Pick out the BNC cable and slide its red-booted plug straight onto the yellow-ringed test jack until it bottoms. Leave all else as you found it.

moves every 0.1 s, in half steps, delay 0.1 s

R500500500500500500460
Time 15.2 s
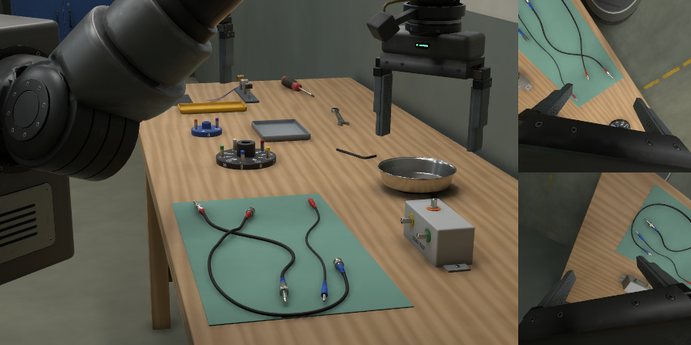C517 R547568493500600500422500563110e520485436 L473568600500600500422500563110e412498578

R497500501501498498460 L493500503
R493498503505494496460 L483500508
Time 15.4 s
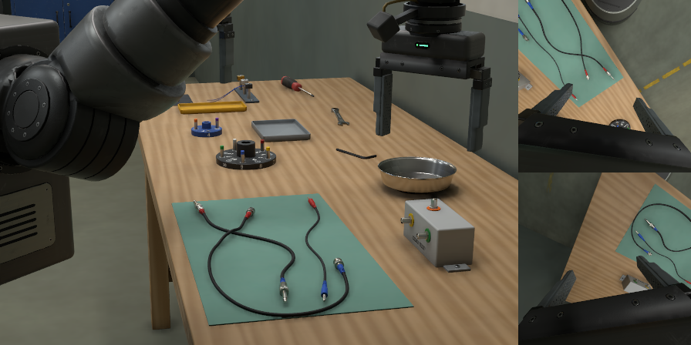C517 R547568493500600500422500563099e520485436 L472568600500600500422500563110e412498578

R485498505508486491460 L466500517
R479496508510478487460 L451498526
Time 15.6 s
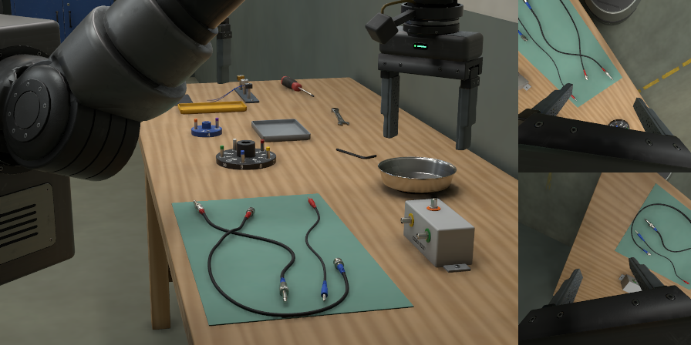C517 R546568493501600502421500561077e520485435 L471568601500600500422500563110e411497579

R475496510512474484466 L441498531
R474496512515472483500 L436498535
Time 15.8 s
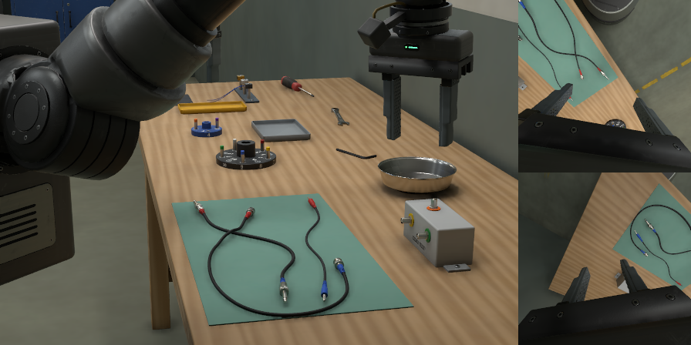C517 R544568494506600505416502554049e520486432 L466568604500600500422500563110e406496583

R474496512517472484500 L434500534
R474496512518472483500 L434500534
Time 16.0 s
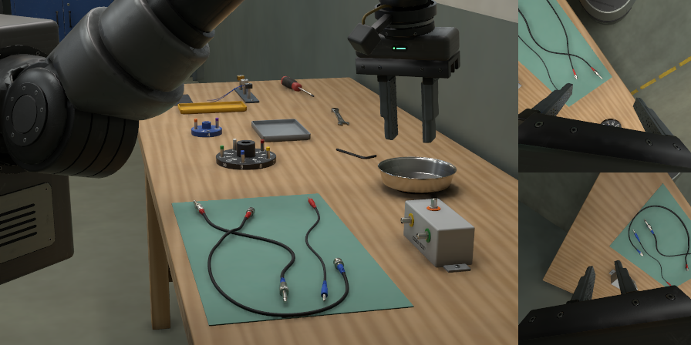C517 R541567495512598513410505544036e519487426 L458568608500600500422500563110e397495589

R474496512516472482500 L435500533e438488532
R472496511515472483500 L436500535e441488527
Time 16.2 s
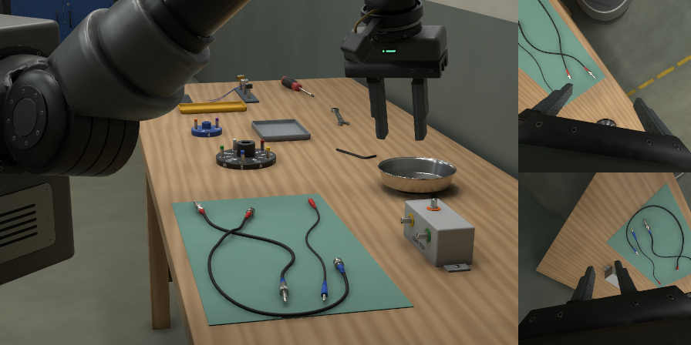C517 R539567496515597518408507538036e519487423 L453568611500600500422500563110e394494591

R472494511515472483500 L436500535
R472494511515472483500 L437500534
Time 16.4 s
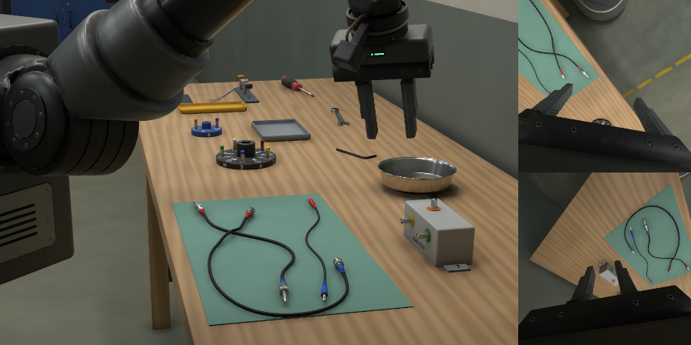C517 R537567497518595525405511530036e519488420 L447568614500600500422500563110e388493594

R478496510513476487500 L445500527
R484498507509482489500 L459498521
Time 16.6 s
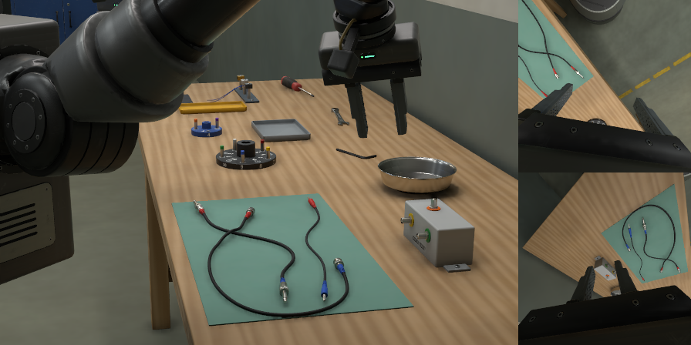C517 R534566498521593531403515521036e518490416 L441568617500600500422500563110e382493597

R491498504506490494500 L475500513
hold
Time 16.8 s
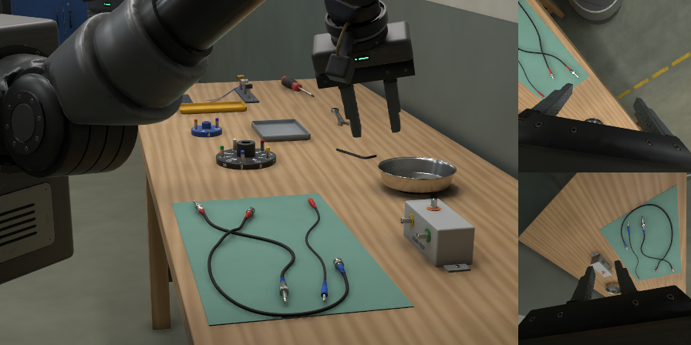C517 R533566499523591535403518516036e519491414 L437568619500600500422500563110e378493598

hold
R500500500500500500500
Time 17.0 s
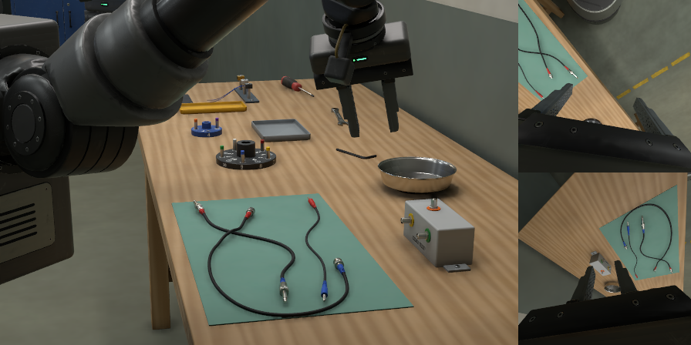C517 R532566499522591536403518516036e519492413 L437568620500600500422500563110e377493599

hold
hold
R501500498
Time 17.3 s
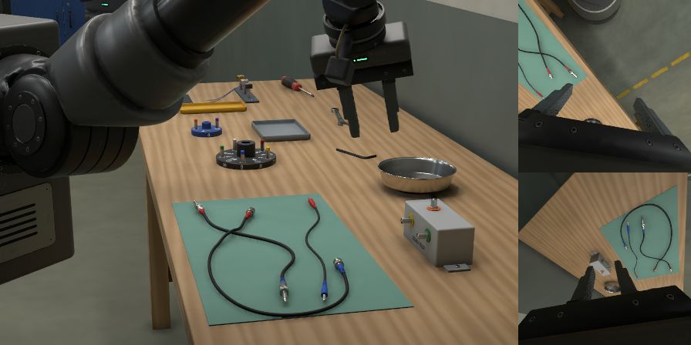C517 R532566499522591536403518516036e519492413 L437568620500600500422500563110e377493599

R508500495502500501500
R514500490504500500500
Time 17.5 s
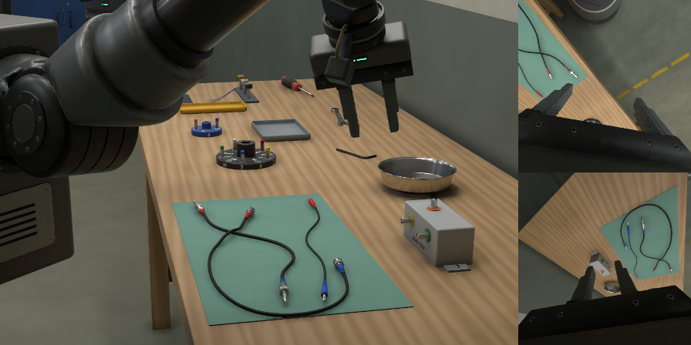C517 R533566499522591536403518516036e519492412 L437568620500600500422500563110e377493599

R521502485506500501500
R524504480506498501500e503530464
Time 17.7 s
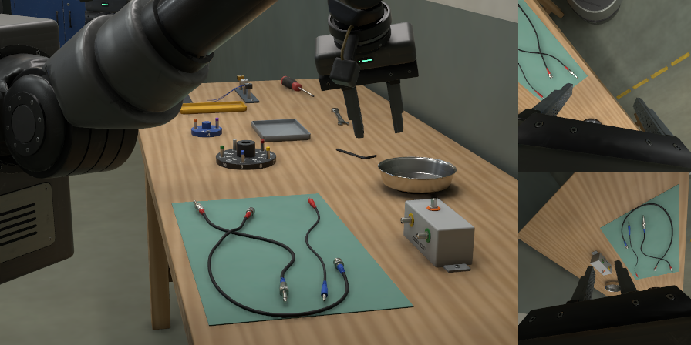C517 R534566497522590538403517516036e520495409 L437568620500600500422500563110e377493599

R531506477508498503500e501536456 L500498500
R534510476511496502500e504548451
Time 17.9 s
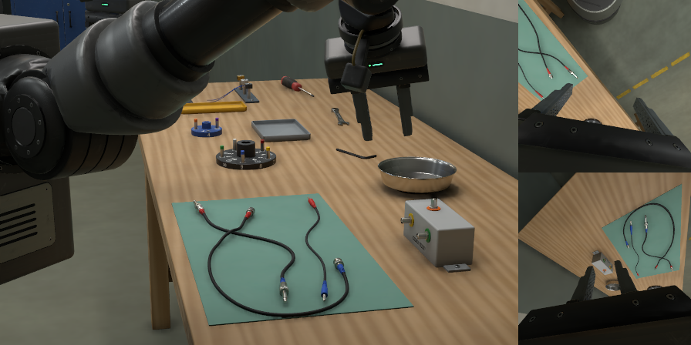C517 R537566496521589540403516516036e520497407 L437568619500600500422500563110e377493599

R536516475514496504500e508562446
R537524474514492504500e511576444
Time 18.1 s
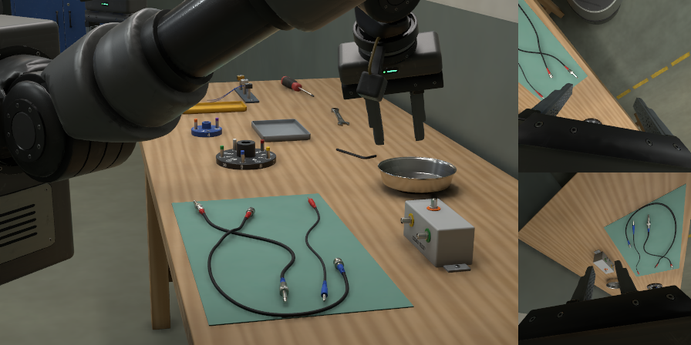C517 R541568493519587545402514515036e521504400 L437568620500600500422500563110e377493599

R535534477516490505500e512586446
R531544484517486503500e515598453
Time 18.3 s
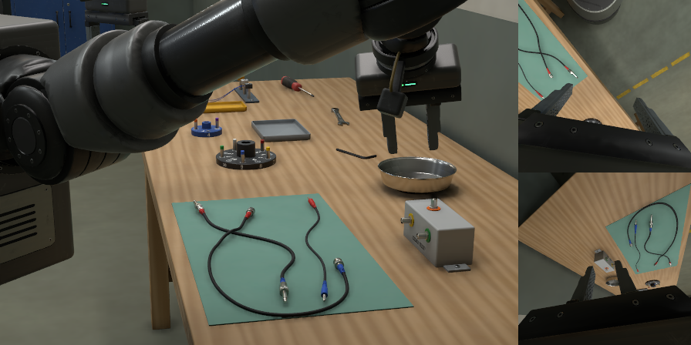C517 R544571490516585550401511512036e522513395 L437568620500600500422500563110e377493599

R525552497518484504500e519608465
R519560512518478504500e527622479
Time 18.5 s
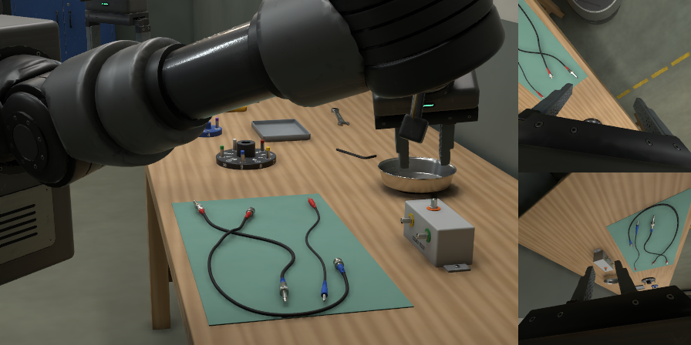C517 R546574489513583554401510509036e522517392 L437568620500600500422500563110e377493599

R510568530521472504500
R498574548521466501500e534628514
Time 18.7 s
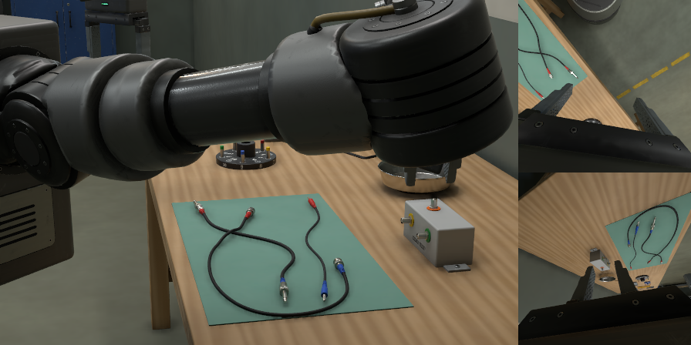C517 R548582492505578562400508499036e526535390 L437568620500600500422500563110e377493599

R485576570522462499500e536626534
R470574590521456497500e541620559
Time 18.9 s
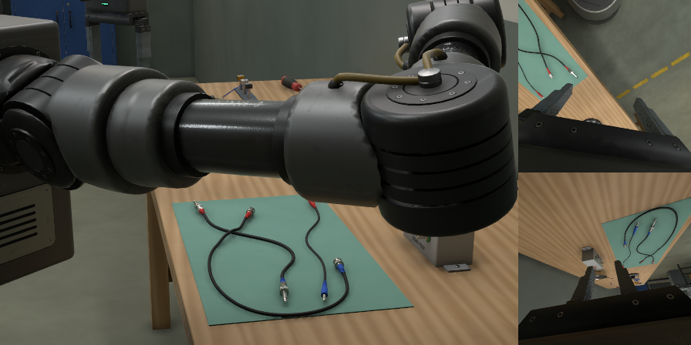C517 R547589498497573568401508487036e530548393 L437568619500600500422500563110e377493599

R454568613521450492500e543616583
R438558631522444488500e543602605
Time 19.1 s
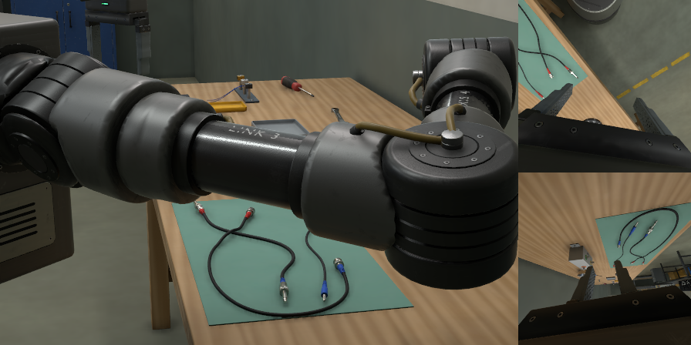C517 R545595505489570571403510476036e532554396 L437568619500600500422500563110e377492599

R420550641522438483500e543584625
R407538647521434478500e539560639
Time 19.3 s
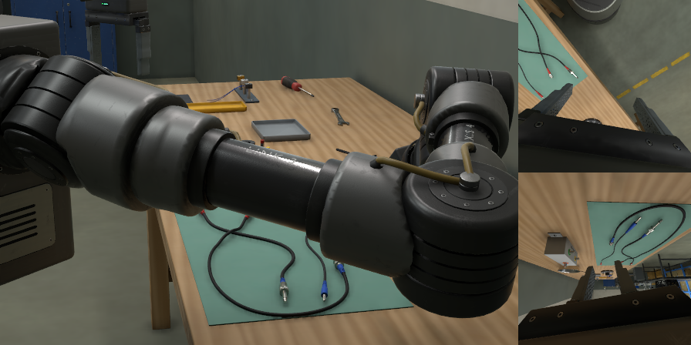C517 R536601521475564573413519454036e538568412 L437568620500600500422500563110e377493599

R391528649521430470500e535538656
R383518647520428463500e528516668
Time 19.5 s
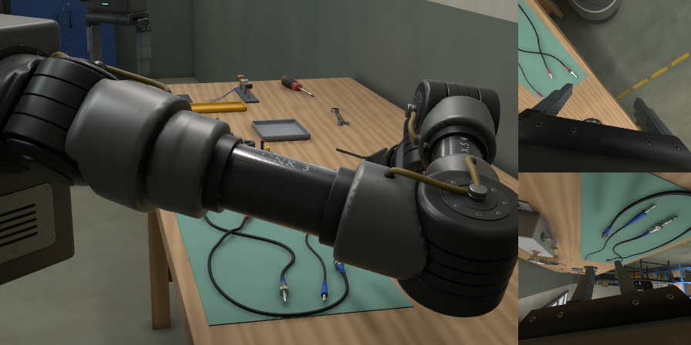C517 R529604532466562571424527441036e540571419 L437568619500600500422500563110e377493599

R380512633518428459500e518492669
R378506622518428455500e508470670
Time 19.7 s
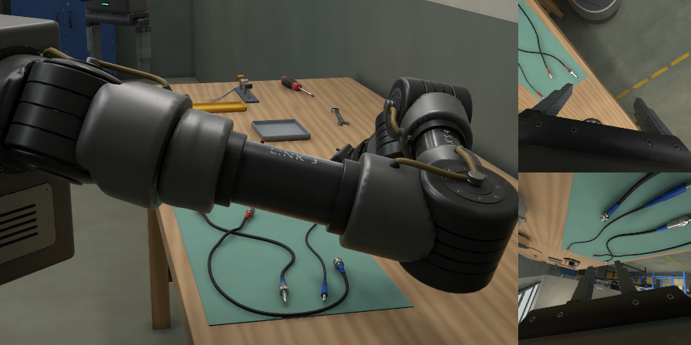C517 R517606546457562566444540427036e543573435 L437568620500600500422500563110e377493599

R383504609517428449500e497448665
R394504592517428447500e486430656
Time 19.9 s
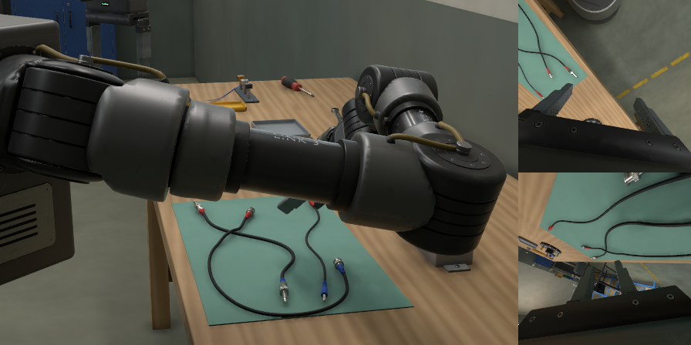C517 R505606558452565559470551419036e544571453 L437568620500600500422500563110e377493599

R404504579514428443500e474416653
R422504565512432442500e463408635
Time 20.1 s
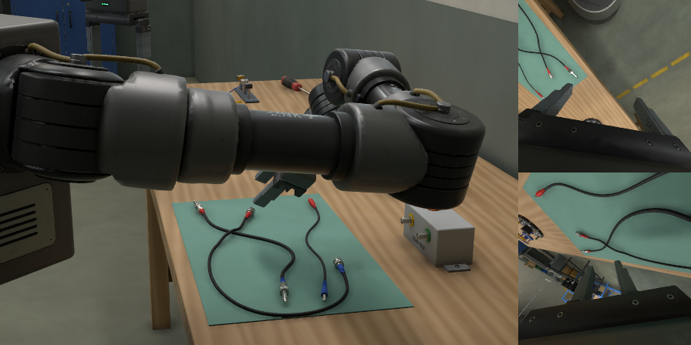C517 R493607569451573548508559419036e541560475 L437568620500600500422500563110e377493599

R439502556512436439500e455400623
R460502546509440440500e444400609
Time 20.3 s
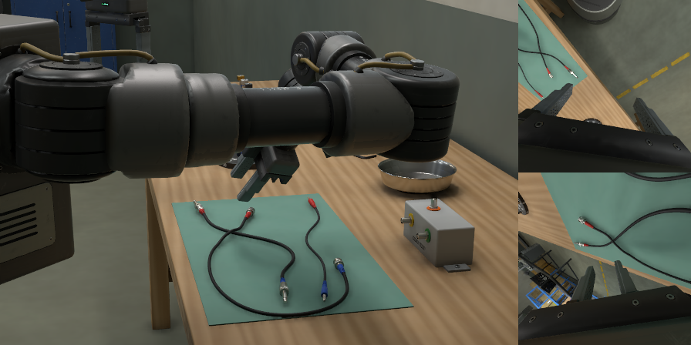C517 R488607573455578542530558425036e539556482 L437568620500600500422500563110e377493599

R476500539507444439500e438400596
R491496534505450442500e435404582
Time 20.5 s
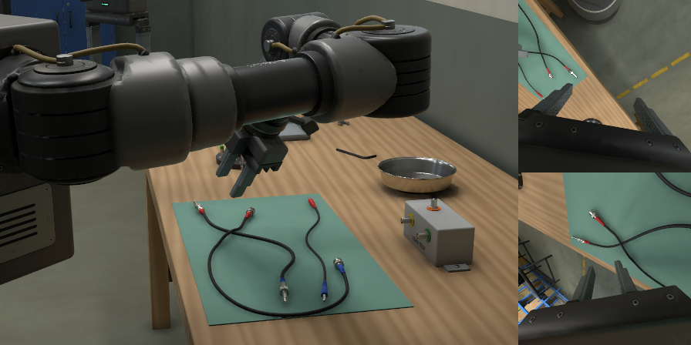C517 R484608578466587536561549438036e531541497 L437568620500600500422500563110e377493599

R504492531504454444500e435410568
R514486527501460449500e436418554
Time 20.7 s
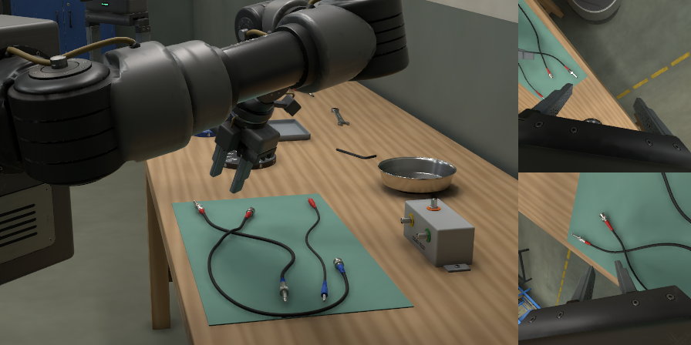C517 R484607581474591533575540447036e528537501 L437568620500600500422500563110e377493599

R519484523501464453500e437426545
R522482521500470458500e444436534
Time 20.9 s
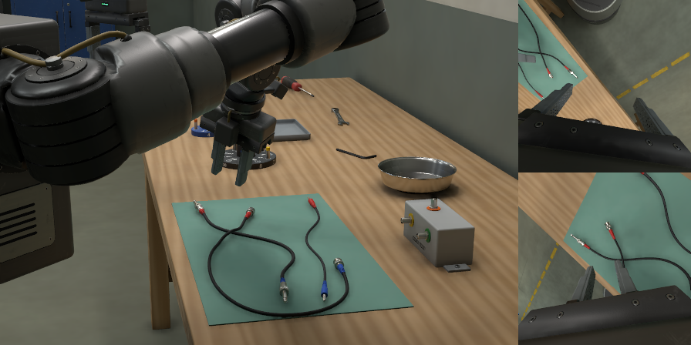C517 R486606584488595530589524461036e519525508 L437568620500600500422500563110e377493599

R524480517502476463500e451446526
R522482514500482469500e459458521
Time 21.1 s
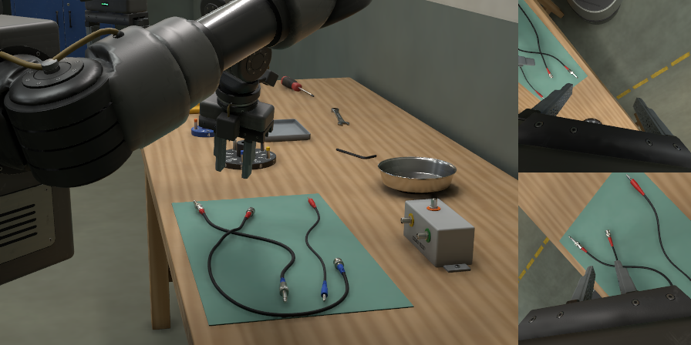C517 R488604586498595530594512469036e514520511 L437568620500600500422500563110e377493599

R517484511499486478500e467468515
R512488507498490485500
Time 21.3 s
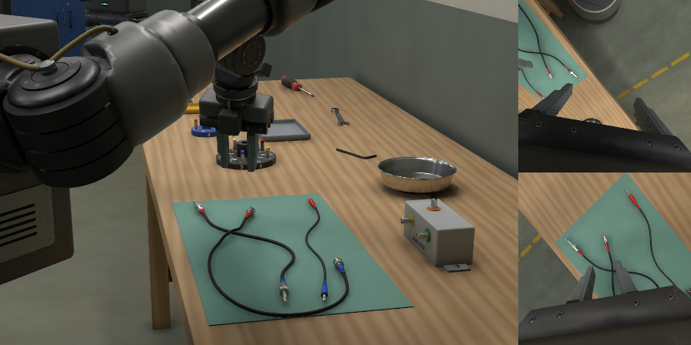C517 R490603587503595530596505473036e512518512 L437568620500600500422500563110e377493599

hold
R502496501500498496500
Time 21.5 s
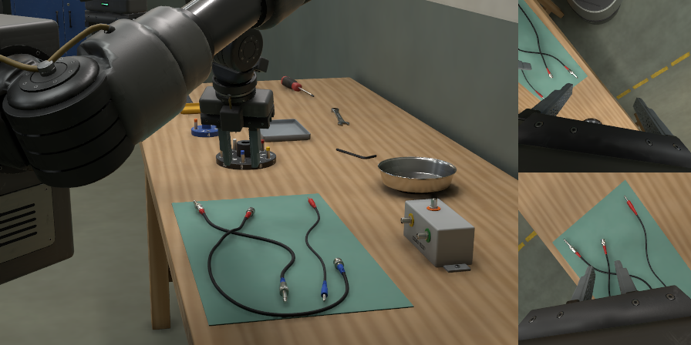C517 R491602587507595530597501476036e510515513 L437568620500600500422500563110e377493599

hold
hold
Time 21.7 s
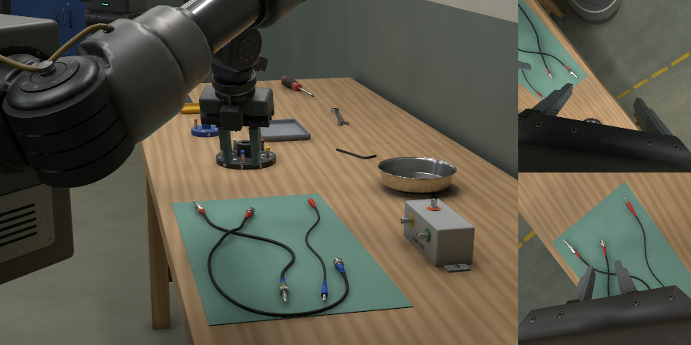C517 R491601588507595530597500477036e509515513 L437568620500600500422500563110e377493599

hold
R501516506500500500496
R503536514
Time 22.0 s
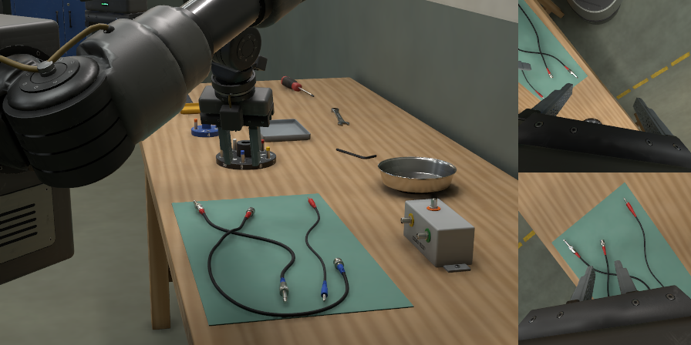C517 R491601588508595530597500477036e509515513 L437568620500600500422500563110e377493599

R506560525
R508574533
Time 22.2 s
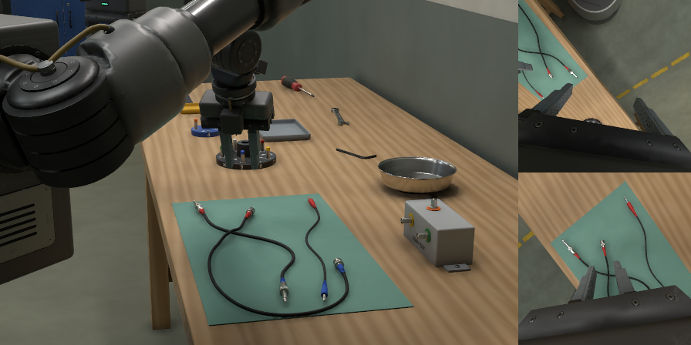C517 R491604588507595530597500477032e509517515 L437568620500600500422500563110e377493599

R508582536
R508582533
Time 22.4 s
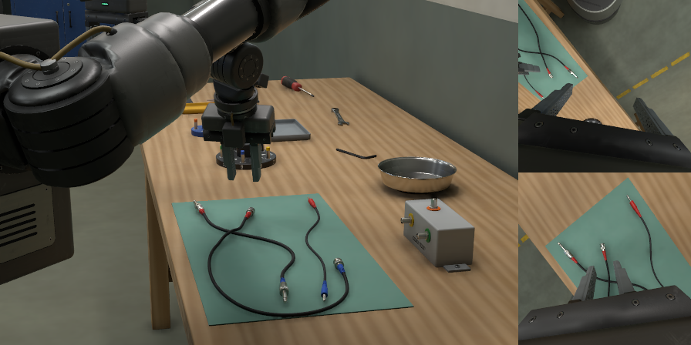C517 R492611592507595530597500477032e508522518 L437568620500600500422500563110e377493599

R506570525502498501500
R503556514
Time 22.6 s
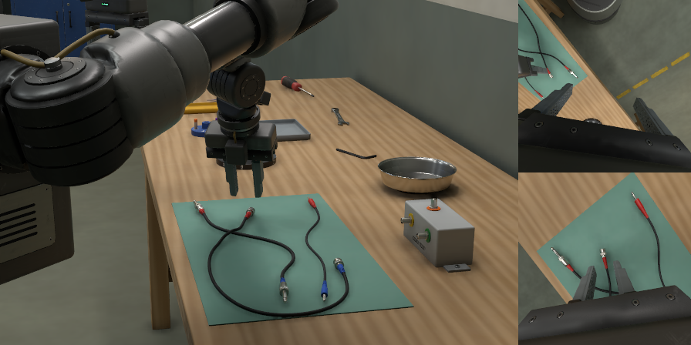C517 R493619595507595530597500477032e506529521 L437568620500600500422500563110e377493599

R503540507
R499532502
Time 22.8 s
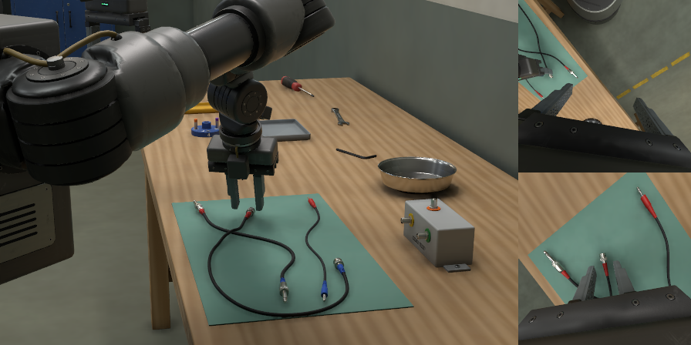C517 R493625597507595530597500478032e506533522 L437568620500600500422500563110e377493599

R500516500
hold
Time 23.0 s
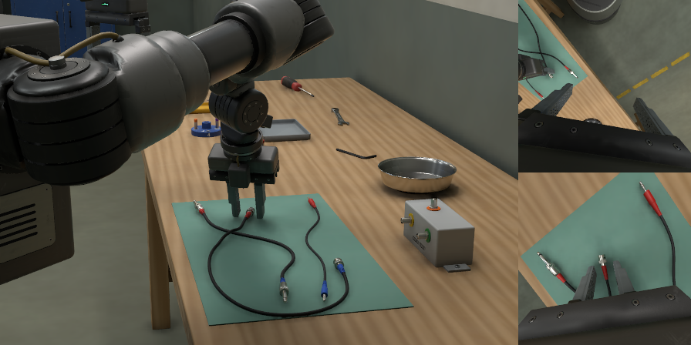C517 R493629597506595530597500478032e506536523 L437568620500600500422500563110e377493599

hold
hold
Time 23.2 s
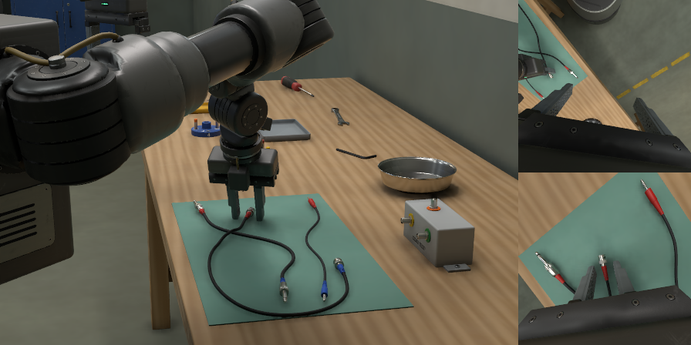C517 R493629597507595531597500478032e506536523 L437568620500600500422500563110e377493599

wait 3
R500504500500500500468
hold
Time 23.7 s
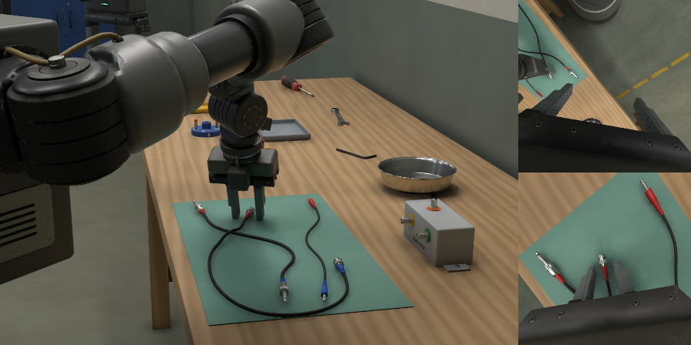C517 R493629597507595531597500478027e506536523 L437568620500600500422500563110e377493599

hold
hold
